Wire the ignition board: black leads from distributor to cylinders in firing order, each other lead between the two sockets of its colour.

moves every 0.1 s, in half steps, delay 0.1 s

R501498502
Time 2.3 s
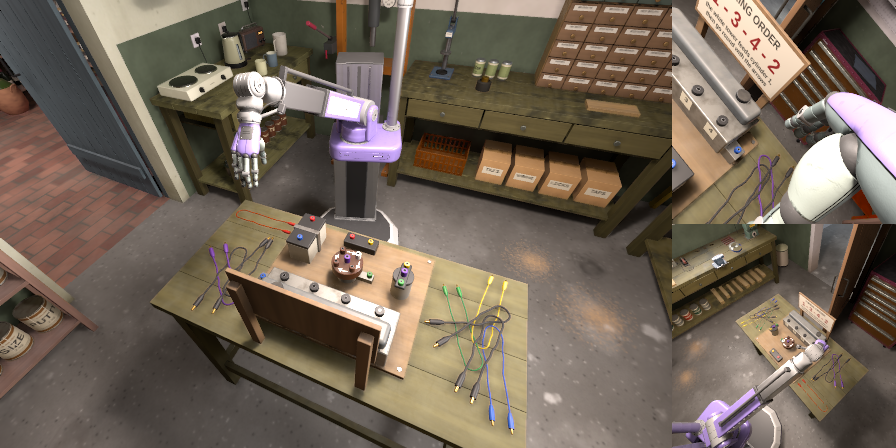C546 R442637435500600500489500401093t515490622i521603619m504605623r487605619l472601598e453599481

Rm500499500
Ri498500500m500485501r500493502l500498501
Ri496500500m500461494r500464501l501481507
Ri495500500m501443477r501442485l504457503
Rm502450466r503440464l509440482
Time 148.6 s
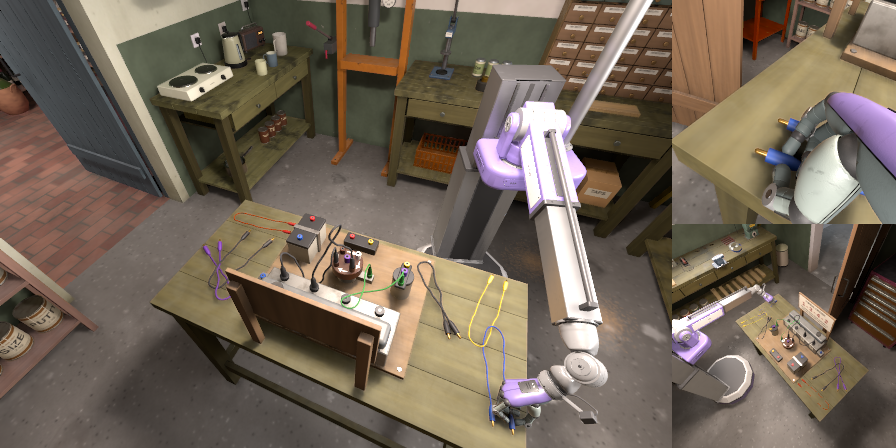C546 R604733294489590458403500526000t518534603i519560604m506536587r492531578l482532570e642683335

Rt500504498i501494497m500498496l502499496
R499498503m500498496r500499496l502499496
R499484503t500506498i501494497m500498496r500499496l502499496
R499468504t500505498m500498496r500499496l501499496
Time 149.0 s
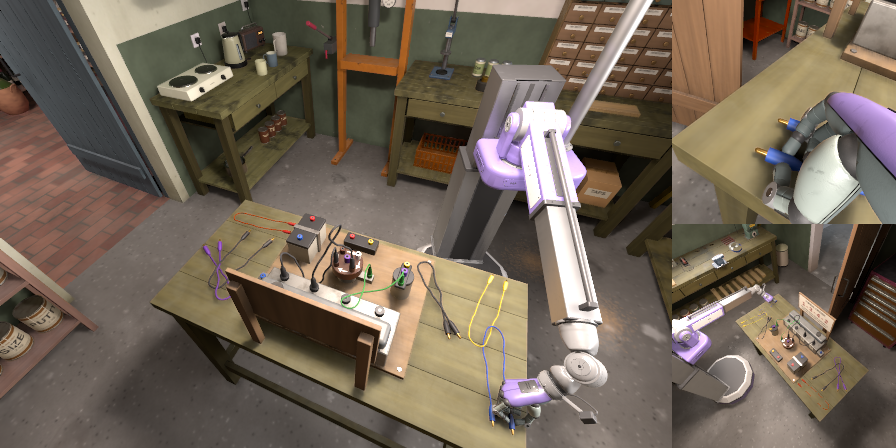C546 R604733294489590458403500526000t518535603i519559604m507534582r492530575l483531566e642683335

R501460504t500502499i501496499m500499496r500499496l501499496
R501462502i501497499m500499496r500499496
R501476502r500499496l500501499
R499492503m500500498r500500497
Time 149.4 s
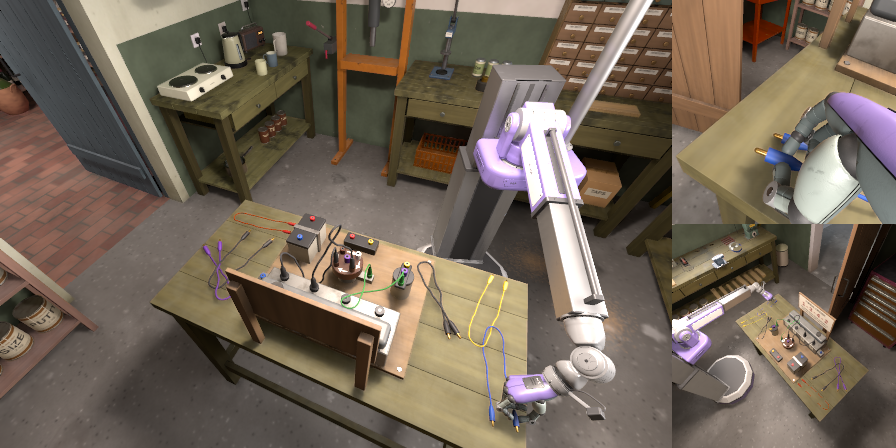C546 R604726295489590458403500526000t518536604i519560605m507533577r492529570l484530561e642677336

hold
hold
R501476508503498501500
R502452516506494504500
R501430534513490508500
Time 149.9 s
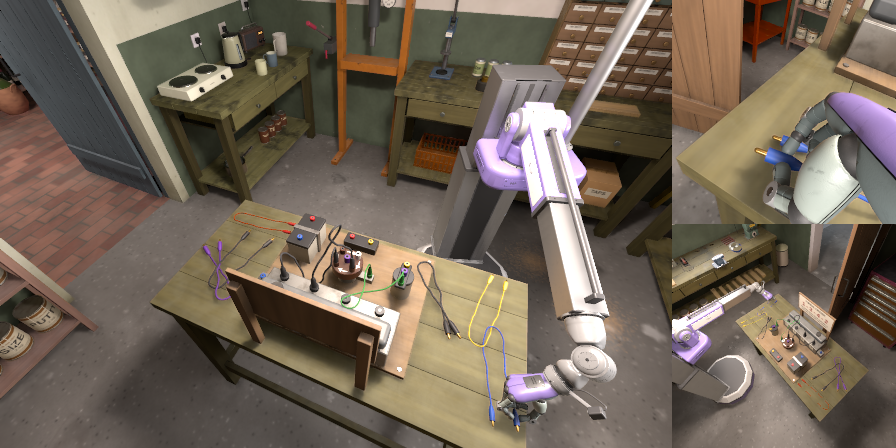C546 R604724295489590459403499525000t518536604i519560605m507533576r492529569l483531561e642675336

R501418551523486511500
R502410561528482513500i500496498m500500501l500500502
R503408563530482513500i500495497m500500499r500500498l500500501
R503408563530484513500t500503498i501494497m500500498r500500497l501500499
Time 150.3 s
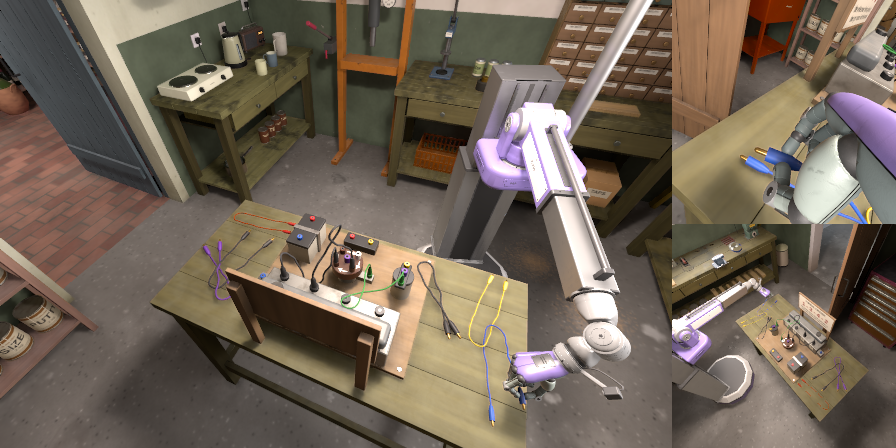C546 R605708305485595471402489514000t518536604i519560605m507533576r492529569l483531561e644661344

R502412561529484511500m500500497r500500496l501500498
R502410561529484511500t500504497i501493496m500500496l501500498
R502408559529484511500t500505497i501493496r500500496l501500498
R501410557529482511500
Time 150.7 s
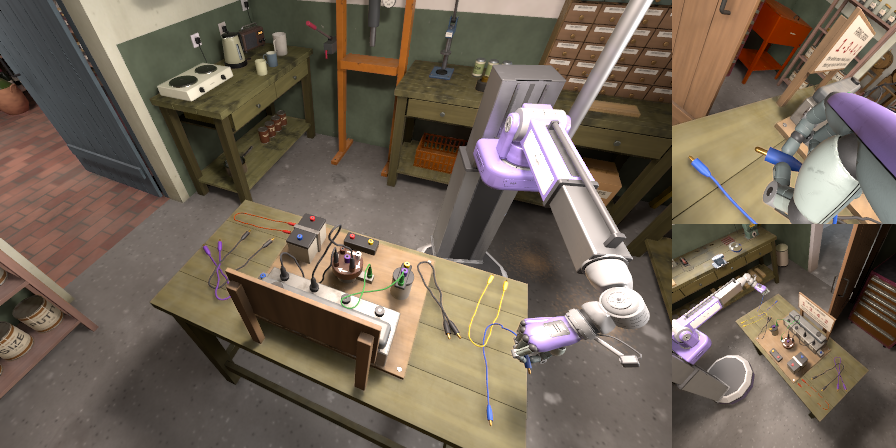C546 R605688319479597490402479498000t518536604i519559604m507533573r492529566l483531559e647644353

R501406557529482511500m500500498
R500406555527482512500r499500498
R502406554527482512500
R502404552527482512500
